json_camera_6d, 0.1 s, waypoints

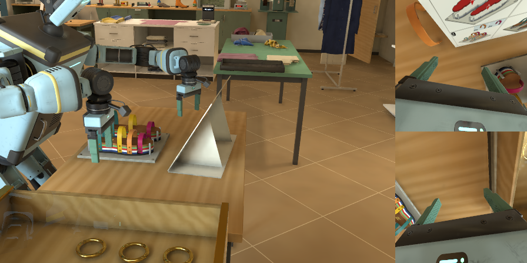R -278 56 1168, -1 93 36, -13 35 -93, 101. L -39 -92 1748, -3 93 37, -63 28 -73, 104. Base. Camera 636, 2 -93 -35
{"right": {"position": [-0.278, 0.056, 1.168], "rotation": [0.991, 0.059, -0.120, -0.133, 0.354, -0.926], "gripper": 0.101}, "left": {"position": [-0.039, -0.092, 1.748], "rotation": [0.777, 0.254, -0.576, -0.629, 0.275, -0.727], "gripper": 0.104}, "base": [0.000, 0.000, 0.000]}

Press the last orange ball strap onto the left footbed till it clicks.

{"right": {"position": [-0.279, 0.055, 1.168], "rotation": [0.991, 0.059, -0.120, -0.133, 0.354, -0.926], "gripper": 0.101}, "left": {"position": [0.015, -0.105, 1.785], "rotation": [0.391, 0.343, -0.854, -0.920, 0.123, -0.372], "gripper": 0.104}, "base": [0.001, 0.000, 0.000]}
